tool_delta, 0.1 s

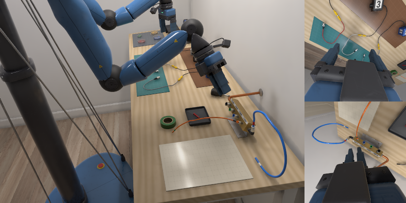R 189 447 726, 39 81 -43, -40 58 71, 14. L 38 426 1339, 0 100 0, 49 0 -87, 94. Base. Camera 623, -6 54 84, 99 11 0

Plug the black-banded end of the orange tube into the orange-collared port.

R500499498500501500500 L500500500 B500500500
